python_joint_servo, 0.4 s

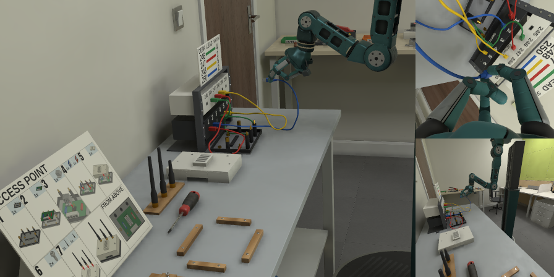R joints -12 -1 123 4 -112 -19, 455 126 990, 65 41 -64, 54 35 77, 23, tips 0 30 106, 13 7 150, -13 7 150. Torso joints 790. Base. Camera -857 1804 1556, 66 -67 -34, -73 -68 -8
arm.servo_j([-0.207, -0.019, 2.150, 0.064, -1.960, -0.331])
arm.gripper.move(0.023)
arm.move_thumb(0.000, 0.030, 0.106)
arm.move_index(0.013, 0.007, 0.150)
arm.move_middle(-0.013, 0.007, 0.150)
torso.move(0.790)
base.move(0.000, 0.000, 0.000)

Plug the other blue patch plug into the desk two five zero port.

arm.servo_j([-0.191, 0.223, 1.786, 0.047, -1.879, -0.233])
arm.gripper.move(0.008)
arm.move_thumb(0.000, 0.029, 0.106)
arm.move_index(-0.005, -0.002, 0.138)
arm.move_middle(0.005, -0.002, 0.139)
